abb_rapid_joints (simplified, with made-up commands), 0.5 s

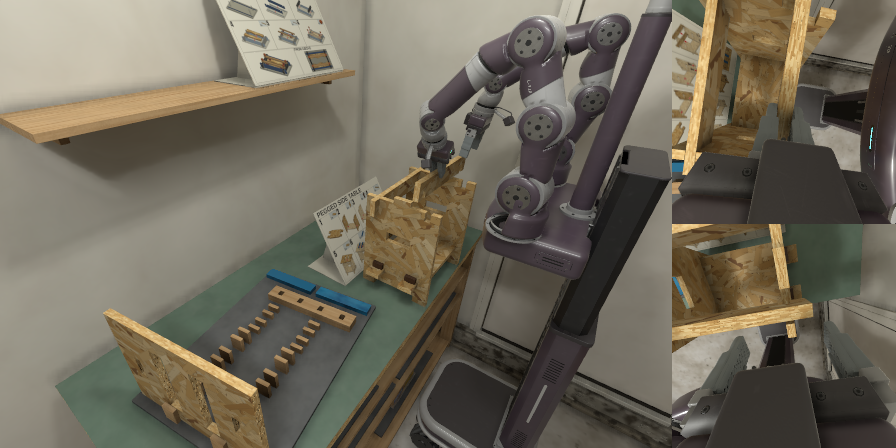R joints -14 -18 11 133 -4 45 16, 307 -138 1281, 16 0 -99, 1 -100 0, 94. L joints -6 -1 10 129 -138 -47 64, 335 53 1256, 0 -49 -87, -100 1 -1, 18. Torso joints 899. Base. Camera -25 1047 1678, 52 -68 -52, -79 -61 0
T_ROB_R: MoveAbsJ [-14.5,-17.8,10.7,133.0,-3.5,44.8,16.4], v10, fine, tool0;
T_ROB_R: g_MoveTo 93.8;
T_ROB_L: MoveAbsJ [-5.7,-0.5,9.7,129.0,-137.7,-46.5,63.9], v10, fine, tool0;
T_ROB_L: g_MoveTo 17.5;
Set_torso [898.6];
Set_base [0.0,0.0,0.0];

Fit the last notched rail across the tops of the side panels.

T_ROB_R: MoveAbsJ [-14.0,-16.6,10.9,132.0,-3.3,44.6,15.9], v100, fine, tool0;
T_ROB_L: MoveAbsJ [-5.2,0.6,9.8,127.9,-137.4,-47.0,63.3], v100, fine, tool0;
T_ROB_L: g_MoveTo 0.4;
Set_base [-33.9,-1.1,0.4];
